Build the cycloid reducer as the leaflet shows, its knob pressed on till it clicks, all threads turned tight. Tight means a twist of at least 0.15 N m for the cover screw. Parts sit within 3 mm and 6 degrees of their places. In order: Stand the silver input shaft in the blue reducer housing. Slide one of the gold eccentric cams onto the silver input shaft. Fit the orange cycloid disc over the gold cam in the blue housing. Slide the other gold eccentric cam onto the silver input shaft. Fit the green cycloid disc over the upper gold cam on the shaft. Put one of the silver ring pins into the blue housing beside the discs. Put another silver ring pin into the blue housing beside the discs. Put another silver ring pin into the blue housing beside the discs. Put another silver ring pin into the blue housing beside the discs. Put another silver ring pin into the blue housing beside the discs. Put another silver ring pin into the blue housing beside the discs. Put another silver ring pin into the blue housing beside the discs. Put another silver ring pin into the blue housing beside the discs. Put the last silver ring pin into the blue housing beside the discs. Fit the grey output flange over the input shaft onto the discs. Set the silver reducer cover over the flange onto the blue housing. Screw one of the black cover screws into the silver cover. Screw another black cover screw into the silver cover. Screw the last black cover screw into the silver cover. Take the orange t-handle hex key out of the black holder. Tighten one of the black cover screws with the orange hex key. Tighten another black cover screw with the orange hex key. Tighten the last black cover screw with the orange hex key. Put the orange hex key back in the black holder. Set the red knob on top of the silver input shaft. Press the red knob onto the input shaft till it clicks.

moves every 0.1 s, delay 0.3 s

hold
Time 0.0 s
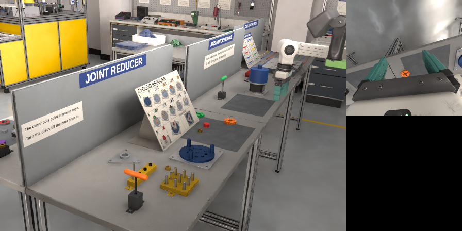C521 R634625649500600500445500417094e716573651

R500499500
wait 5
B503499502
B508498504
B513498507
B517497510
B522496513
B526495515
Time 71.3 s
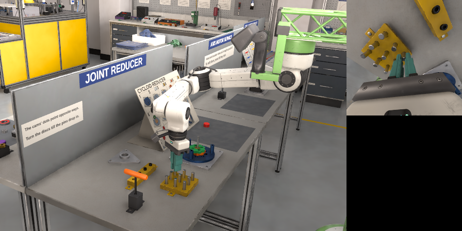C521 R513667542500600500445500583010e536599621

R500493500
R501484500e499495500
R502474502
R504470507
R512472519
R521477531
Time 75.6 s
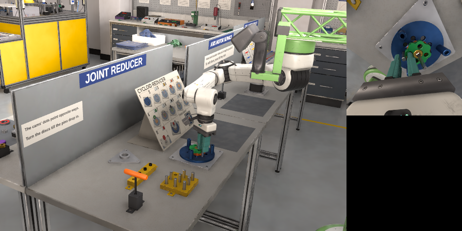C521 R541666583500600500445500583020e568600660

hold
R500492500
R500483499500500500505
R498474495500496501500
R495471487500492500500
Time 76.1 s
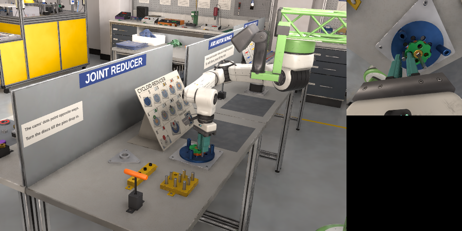C521 R541666583500600500445500583017e568599660

R489474474501489500500
R483481461501488500500
R480486453500488500500
R479490450499489500500e461498454
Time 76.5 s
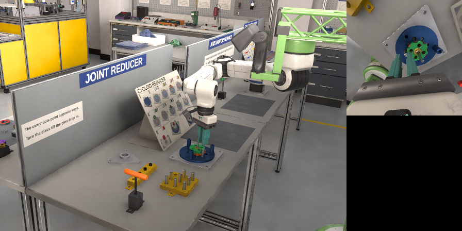C521 R539655579500600500439500579018e565594659

R479494450500489500500e465501454
R479498450500489500500
R480502452500488500500
R481508456499488501500
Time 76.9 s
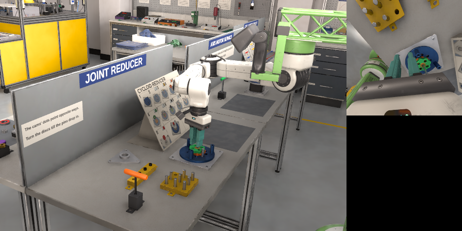C521 R530650560500600500427500568022e548590643

R486517469499489501500
R492525482500490500500
R497531493500494500500
R499531498
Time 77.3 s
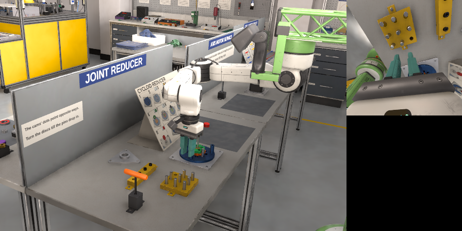C521 R522652541500600500416500554022e536591624

R500525501
R500516501
R500508500
hold
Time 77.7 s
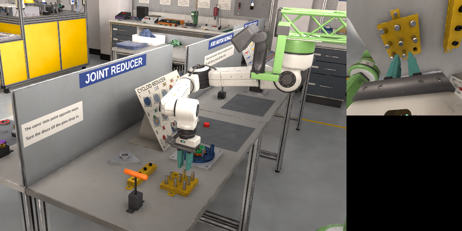C521 R521664538500600501412500548022e535597619

hold
R501499500500500500478
hold
R500500501
hold
R500500500
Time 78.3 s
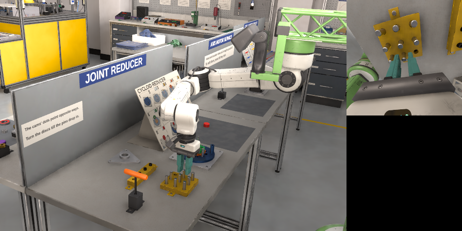C521 R521667538500600500412500548022e535599619

hold
hold
hold
R500491500
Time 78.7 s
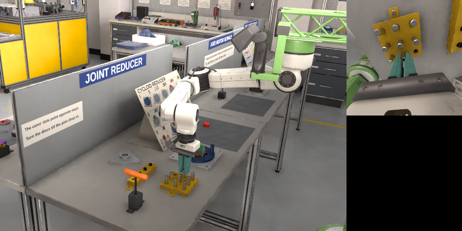C521 R520667538500600500412500548010e535599619

R501481500
R502471503
R504468508
R510471523e508486524
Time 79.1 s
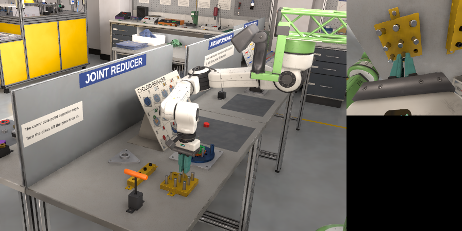C521 R520665538500600500412500548010e535599619

R517478537e516490538
R522485547e523493546
R524490550e529495550
R524494551
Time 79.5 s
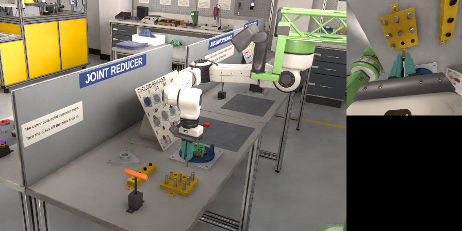C521 R524653545500600500412500548010e536592624

R524497552
R524500551
R524503550
R521508544
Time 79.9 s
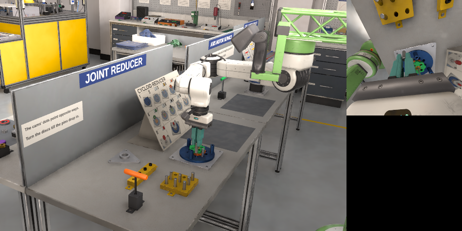C521 R534650565500600500412500548010e548590643

R516512535
R509513520
R504512508
R501508502
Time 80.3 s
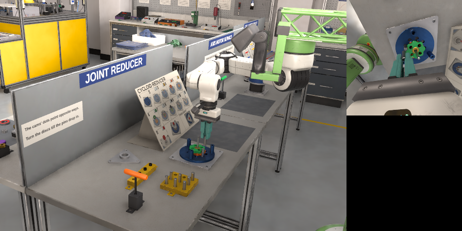C521 R543652584500600500412500548010e567589661

hold
hold
R500499499
hold
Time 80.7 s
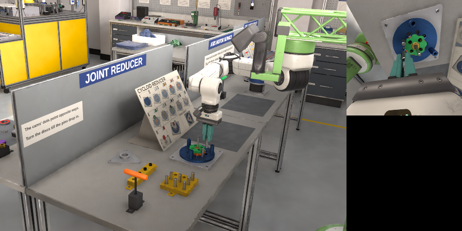C521 R545656588500600500412500548010e573591665

R500501500
R499504500
R499508500
R500510500e502511500
R500511500e502511500
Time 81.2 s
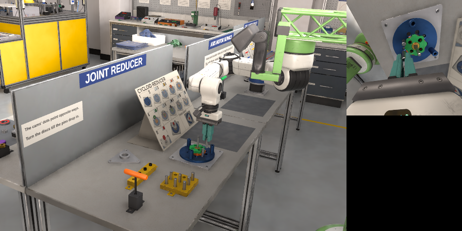C521 R545656588500600500412500548010e573591665

R500511500
R500511500
R500510500
R500509500
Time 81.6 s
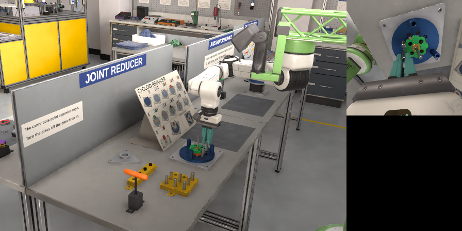C521 R545660588500600500412500548010e574595665

R500508500
R500507500
hold
hold
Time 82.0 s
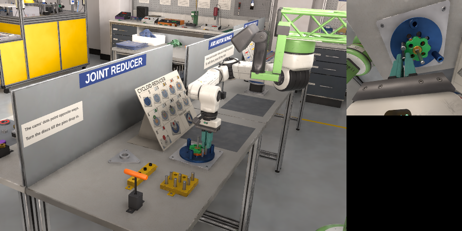C521 R545665588500600500412500548010e574597664

R500500500500500501500
hold
hold
R500499500500500500510
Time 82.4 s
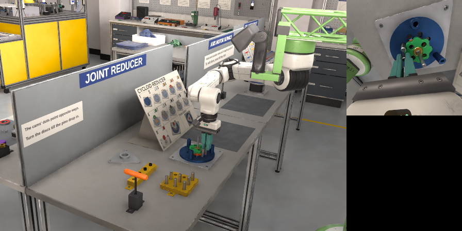C521 R545666588500600500412500548010e574598664

R500499500500500500507
hold
hold
hold
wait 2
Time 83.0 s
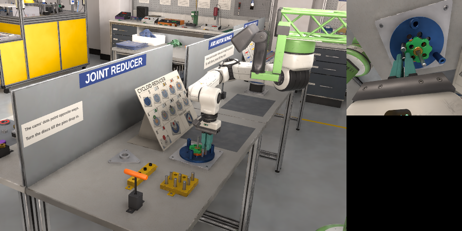C521 R545666588500600500412500548014e574598664

hold
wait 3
R500492500
R500483499500500500505
R499475496500499500500
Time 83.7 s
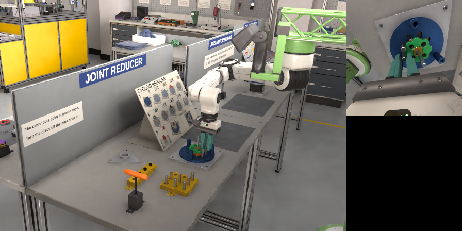C521 R545666588500600500412499548017e574598664

R497472490
R494474476500499500500
R490479461500498500500
R487485452
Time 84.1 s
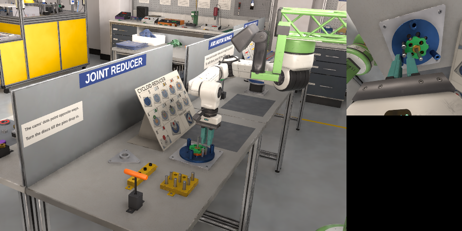C521 R544659587500600500412499548017e573594664

R486489450500499500500
R486492449500499500500
R486494449500498500500
R486497448e467503451
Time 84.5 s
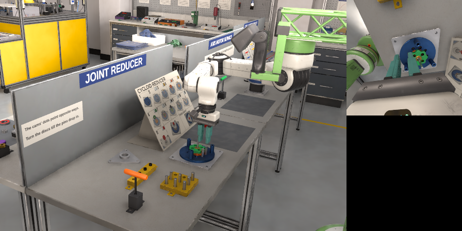C521 R540651571500600500411499546022e558590654

R487500449499499500500e472504450
R488504452499498500500e478507455
R489508458
R492518472
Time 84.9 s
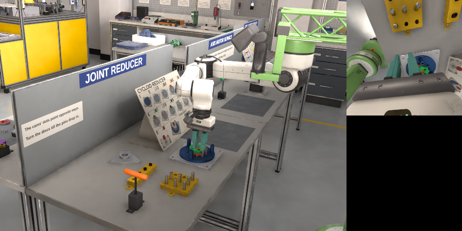C521 R533649550500600501410500544022e541589634

R496528485500499500500
R498532495
R500531498
R500524501
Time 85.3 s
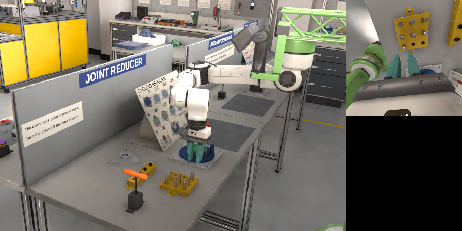C521 R529654535500600500410500543022e534593618

R500516501500500501478
R500508501
R500503500
hold
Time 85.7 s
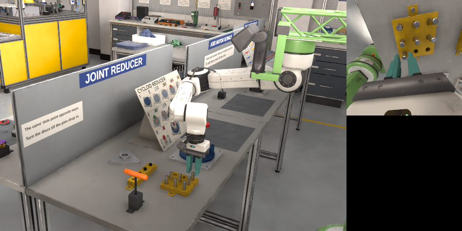C521 R529666534500600500409500542022e534599616

hold
hold
hold
hold
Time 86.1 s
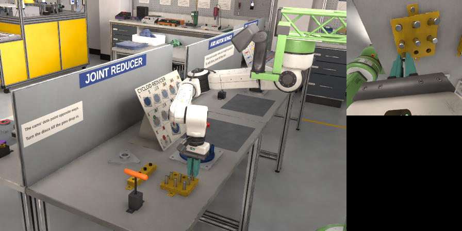C521 R529667534500600501409499542011e534600616

hold
R500492500
R500483501
R500474503
R500470508
R500473522
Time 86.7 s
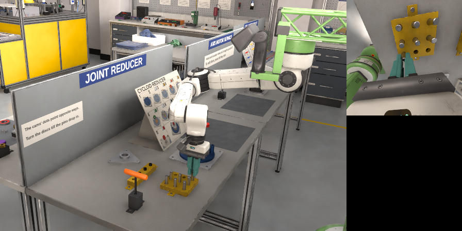C521 R529665534500600500409499542010e534599616

R499479538
R498485548
R498489551e526497550
R498492553e530499549
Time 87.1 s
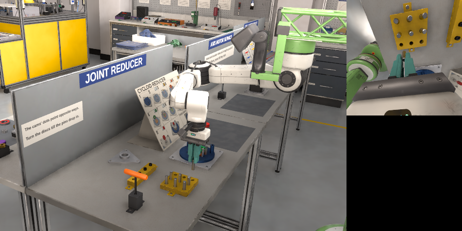C521 R529655541499600500409499542010e535593620

R498495553e532496546
R498497553
R498499554500500499500
R498501554
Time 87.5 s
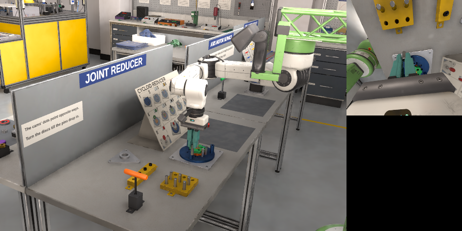C521 R528650562499600500409499542010e545591640

R498503551
R499508543
R499512534
R500513520
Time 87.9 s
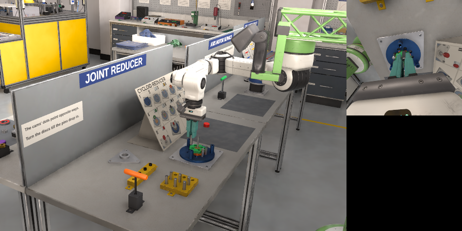C521 R528650584500600500409500542010e561589657

R500511508
hold
R499502500
hold
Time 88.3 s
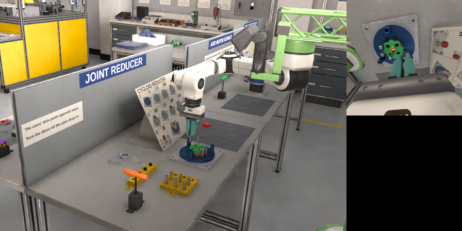C521 R528655596500600500409500542010e573590665

hold
R501499500
R501501500
R500505501
R500508501
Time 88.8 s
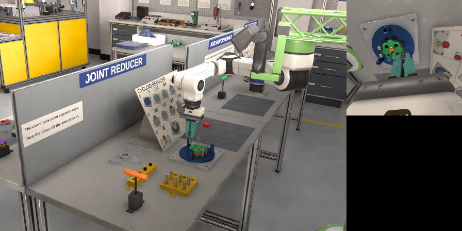C521 R528656596500600500409500542010e573591665

R500510500
R500511500
R500511500
R500510500
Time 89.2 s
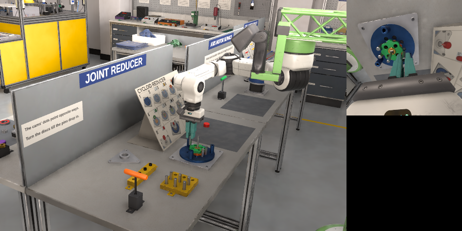C521 R528658597500600500409500542010e573592665

R500510500
R500509500
R501508500
R501507500e502508500
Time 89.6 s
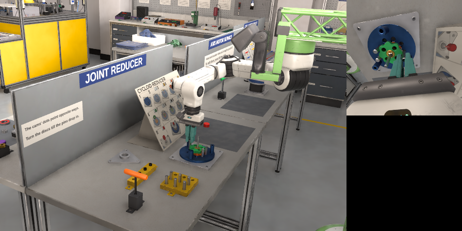C521 R528663597500600500409500542010e573594665

hold
hold
R500500500
hold
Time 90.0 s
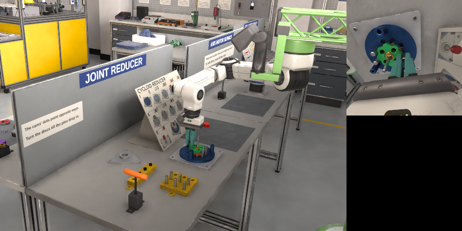C521 R528666596500600500409500542010e574597664

R500500500500500500510
R500500500500500500507
R500499500
hold
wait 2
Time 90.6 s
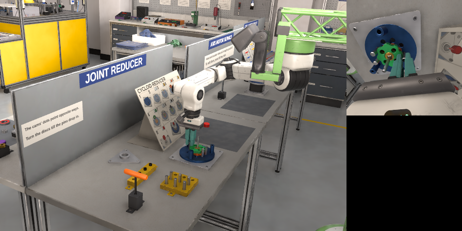C521 R528666596500600500409500542011e574597664

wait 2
R500491500
R500481499500499500505
R499473495500496501500
R497471487500493500500
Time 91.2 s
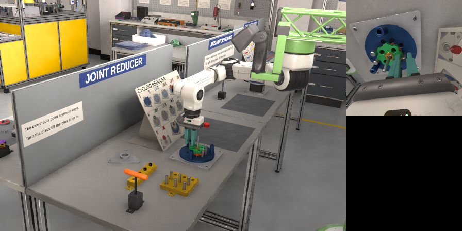C521 R528666596500600500409500542017e574597664

R492475471500491500500
R488481456500489500500
R486487448500489500500
R485491446500491500500
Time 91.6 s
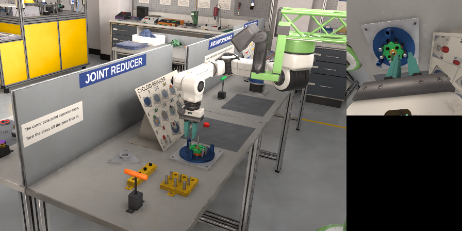C521 R526655593500600500407500536022e571591664

R485495445500492500500
R485496445500492500500e463503453
R485498445500491500500
R485501445500491500500
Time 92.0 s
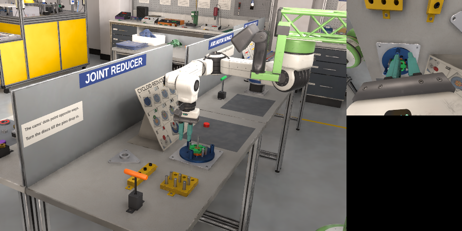C521 R520650572500600500402500522022e554588650

R485504446500490501500
R486507450499490501500
R489514461499489500500
R493521474500490500500
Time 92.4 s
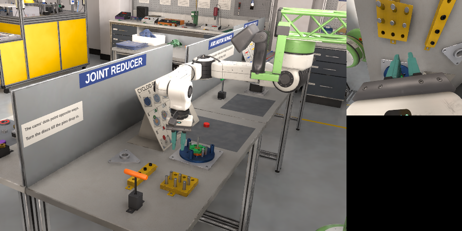C521 R513650549500600501400500509022e539589630

R496529488500494501500
R499532496
R500527501
R500517500500500500478
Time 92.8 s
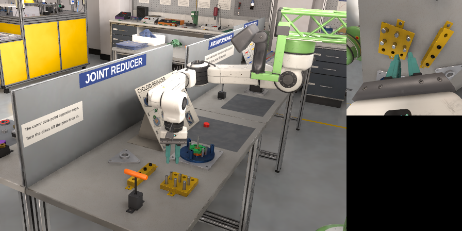C521 R509657535500600501400500495022e532591614

R500509500
hold
hold
hold
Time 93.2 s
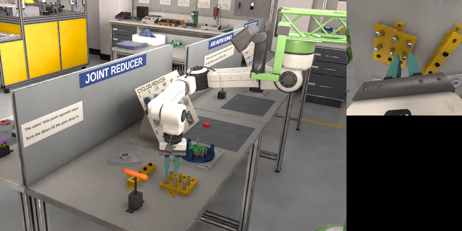C521 R508667534500600501400500494022e532597612

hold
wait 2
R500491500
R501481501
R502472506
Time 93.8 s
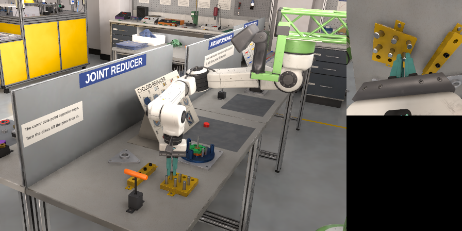C521 R509667534500600501400500494010e532597612

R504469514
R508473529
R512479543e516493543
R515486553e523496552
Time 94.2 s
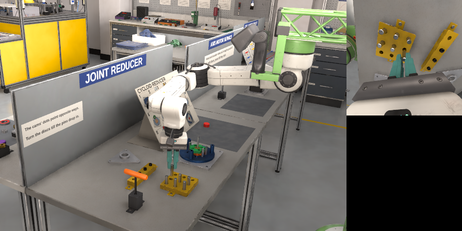C521 R509659536500600501400500494011e532594613

R516490555
R516493555
R516496555
R516499555
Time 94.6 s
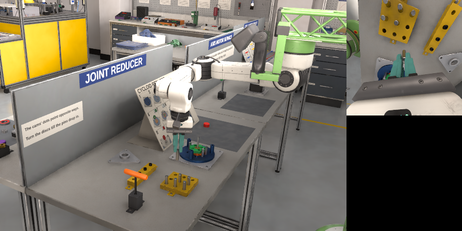C521 R515651554499600500400499494010e539589629

R515502554
R514507548
R511511539
R507513523500500500500
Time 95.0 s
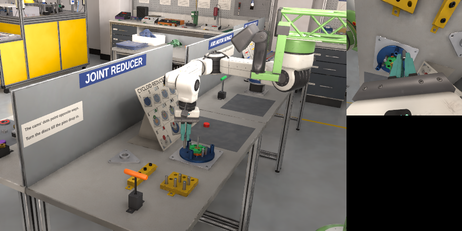C521 R522650576500600500400500494010e553587649

R503512510
R501508502
hold
hold
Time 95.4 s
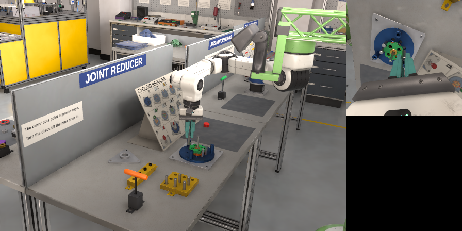C521 R526655590500600500400500494010e567588661

hold
R499503501
R499507501
R500510501
R500510500e502510501
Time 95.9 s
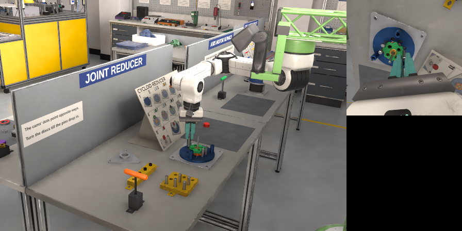C521 R526656590500600500400500494010e567589661

R500510500
R500510500
R500510500
R500510500
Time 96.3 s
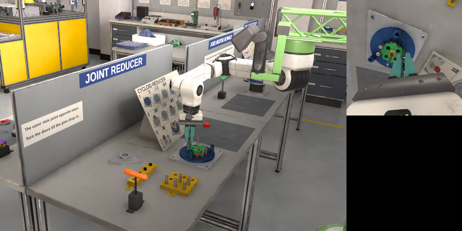C521 R526660590500600500400500494010e567592661

R500510500
R500508500
R500505500
hold
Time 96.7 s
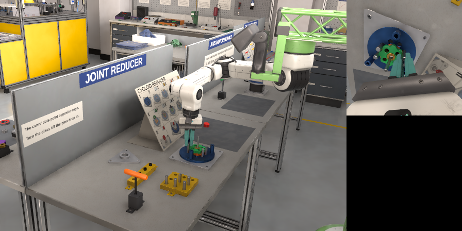C521 R526665590500600500400500494010e568595661

hold
R500502500500500500510
R500502500500500500507
hold
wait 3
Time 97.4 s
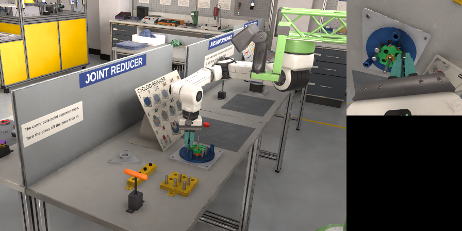C521 R526666590500600500400500494010e567596661

R500499500
hold
hold
hold
